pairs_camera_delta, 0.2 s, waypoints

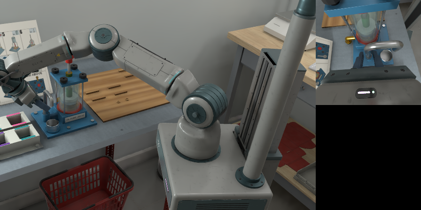R -408 1 1407, 45 46 77, 57 52 -64, 29. Base. Camera 1750, 12 -83 -55

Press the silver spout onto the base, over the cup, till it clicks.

position x=-5 y=-3 z=-7 | base forward=+0 left=+0 turn_left=+0.0
